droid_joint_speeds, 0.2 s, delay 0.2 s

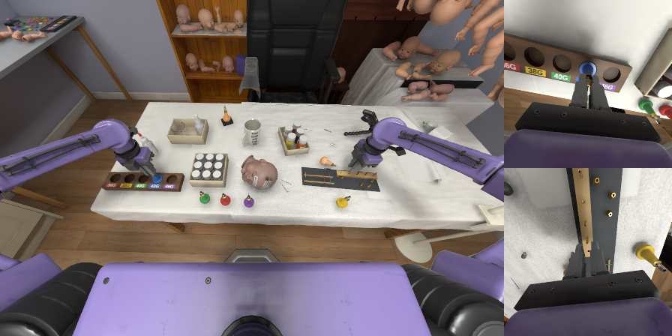R joints 114 71 47 98 -61 -82 -43, 484 -417 69, 0 0 -100, -100 1 0, 14. L joints 129 73 35 108 -62 -83 -126, 455 397 90, 0 1 -100, 3 -100 -1, 10. Torso joints 700. Base. Head 0 58. Camera 118 -1 652, 53 0 -85, 0 -100 0

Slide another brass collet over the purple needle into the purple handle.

[-0.01, -0.02, 0.00, -0.02, 0.01, 0.01, -0.01, 0.85, 0.00, 0.00, 0.00, 0.00, 0.00, 0.00, 0.00, 1.00, 0.000, 0.000, 0.000, 0.00, 0.00, 0.00]
